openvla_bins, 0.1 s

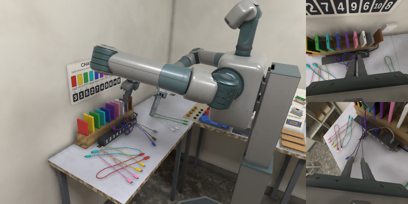R -6 75 1291, -34 93 -13, -22 6 97, 29. L -163 -9 1265, -28 69 67, 53 -47 71, 7. Base. Camera 733, 6 -91 -41

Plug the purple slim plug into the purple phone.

130 136 120 133 152 122 59 113 126 132 126 123 133 0 128 128 128
